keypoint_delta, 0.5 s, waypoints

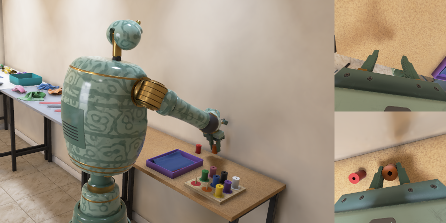R 322 706 1774, 24 94 23, 70 -1 -72, 33. L -193 597 1959, 1 100 0, 76 -1 -65, 60. Base. Camera 754, 2 28 96, 100 -8 0

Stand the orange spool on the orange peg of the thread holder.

R490454449504500497497500504 L500500500
